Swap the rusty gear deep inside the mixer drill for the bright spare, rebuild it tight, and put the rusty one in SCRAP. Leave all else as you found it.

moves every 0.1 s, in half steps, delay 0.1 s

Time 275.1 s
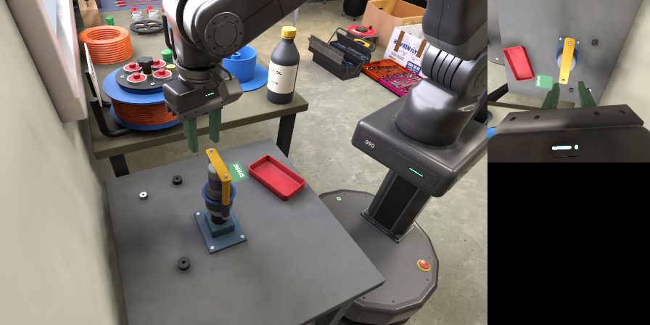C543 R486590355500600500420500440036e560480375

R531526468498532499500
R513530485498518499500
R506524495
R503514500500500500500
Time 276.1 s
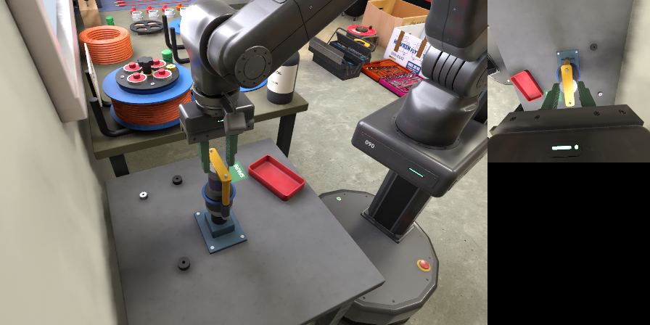C543 R492596349500600500409500458036e562480371

hold
hold
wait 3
R502486501
R502468501
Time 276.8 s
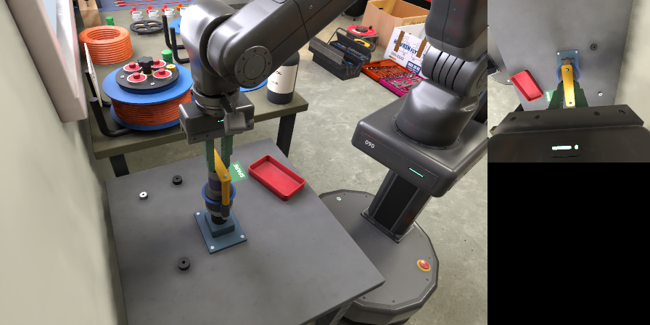C543 R492596349500600500409500458018e562480371

R502444501
R502426501
R502416501
R503420502
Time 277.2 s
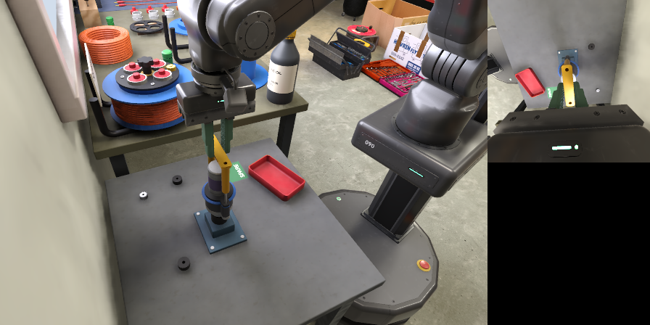C543 R492585349500600500409500458018e566476373

R506442512500496500500
R514472525500490500500
R521512543500484500500
R525546553500482500500
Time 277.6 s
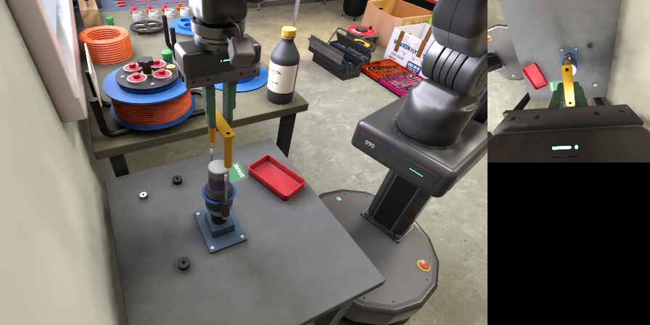C543 R493573352500600500411500454018e571472377

R524572552500482500500
R521588545500484500500
R519594541502486501500
R519594539502486501500
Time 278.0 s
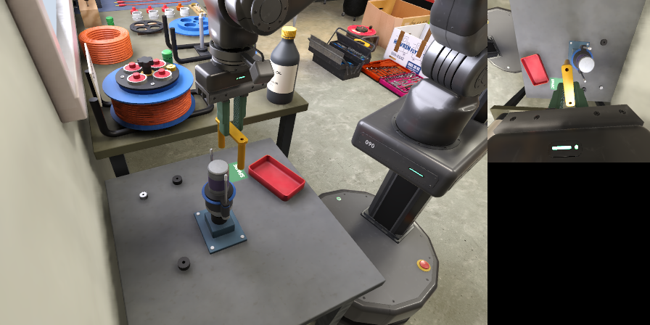C543 R498588362500600500418500443018e569472380

R519594539500486500500
R519594541500486500500
R519592539500486500500
R517588535500486500500
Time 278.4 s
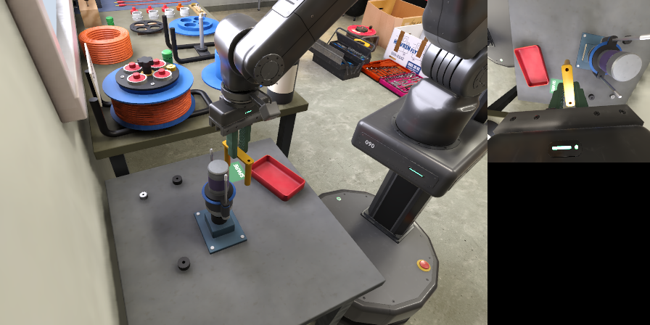C543 R501609371500600500424500435018e560478378

R512574524
R508556513499496502500
R504536505
R503522502
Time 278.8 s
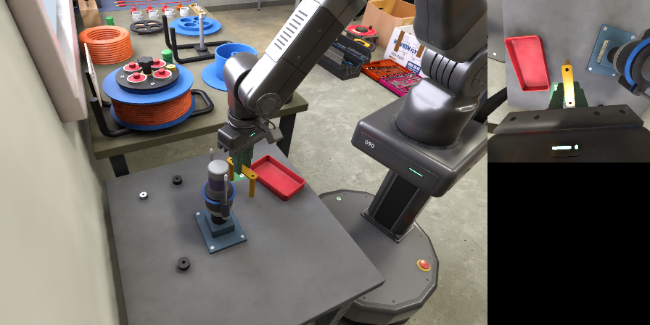C543 R504626376500600500429500429018e550487377

R503510500
hold
hold
hold
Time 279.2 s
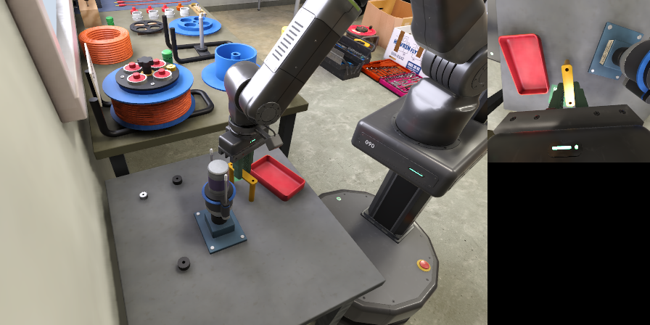C543 R504629376500600499429500429018e548489377

R502498501500500500518
hold
hold
hold
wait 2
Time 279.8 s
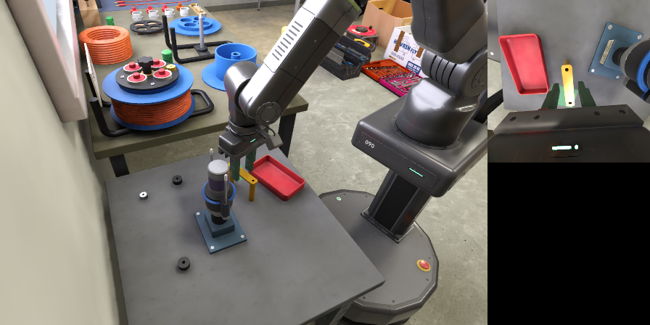C543 R504629377500600499429500429036e548489377

hold
hold
R503486492502504501519
R505470484500512500500
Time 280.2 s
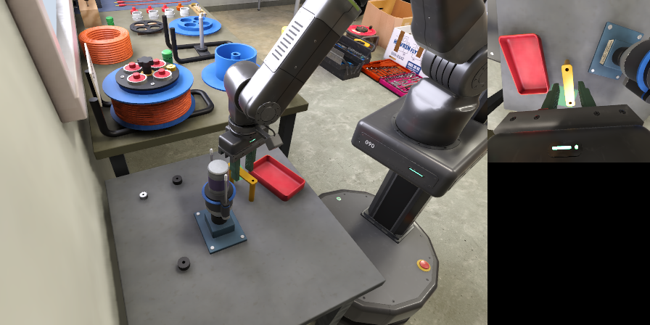C543 R504629377500600499429500429036e548489377

R509446472500522500500
R509426462500530500500
R506410455500534500500
R500404453500538500500
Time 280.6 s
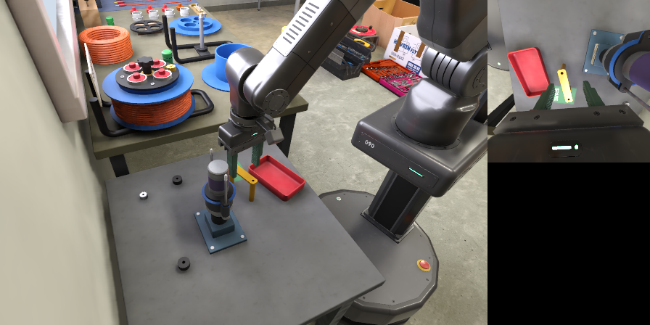C543 R505618371500600500419500441055e556482376

R494400454500542500500
R487404453500544500500
R469424447500556500500
R454450441498566499500
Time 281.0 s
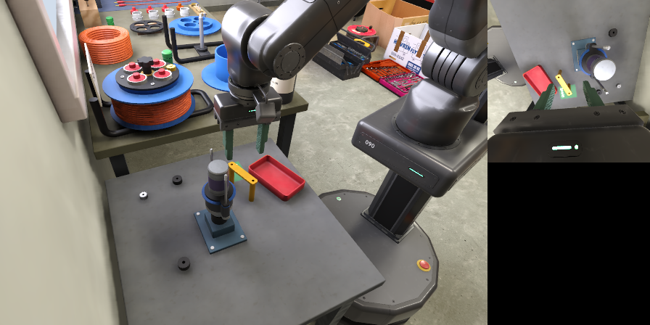C543 R503597360499600500405499468055e568474377

R450486450498560499500
R456518465500546500500
R474544481500526500500
R492556494500510500500
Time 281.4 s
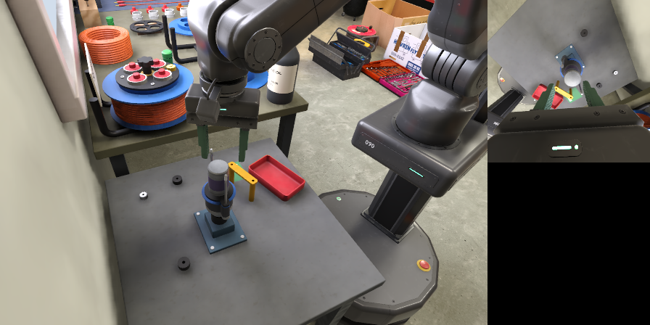C543 R493593350500600500401500511055e564478372

R502546501
R502530501
R502512501
hold
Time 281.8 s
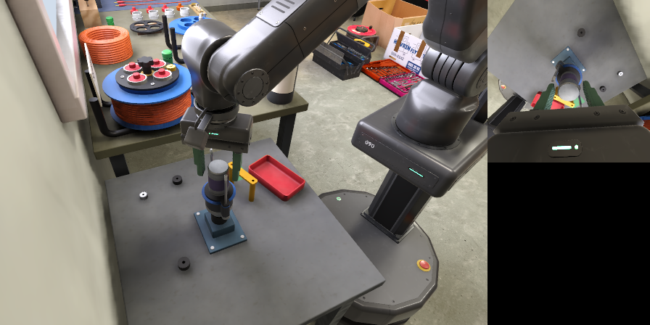C543 R492603349500600500401500516055e559483369

hold
R502500501500500500460
R502500501500500500460
R503498500500500500460
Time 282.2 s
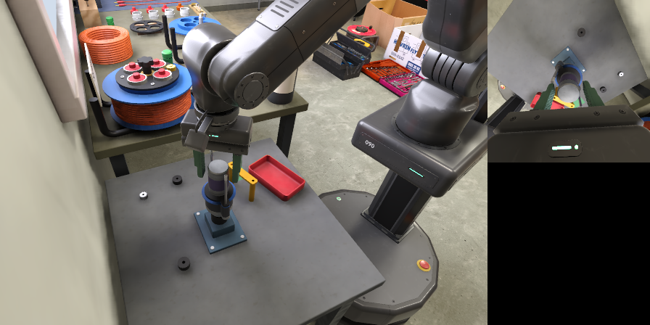C543 R492603349500600500401500515054e558483369

R503498500499500502460
R500498500499500502490
R500498500500500500490
R502498501500500500490
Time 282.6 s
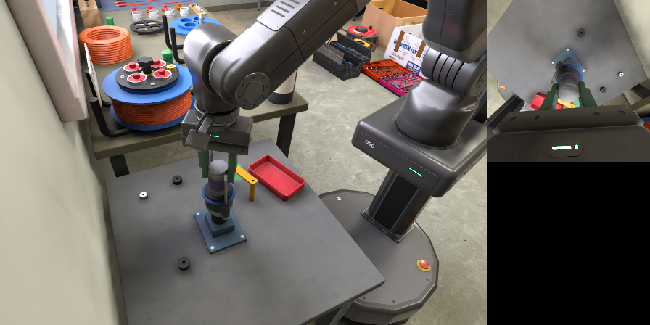C543 R492603349500600500401500516039e558483369

hold
hold
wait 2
R503484500
R503466500
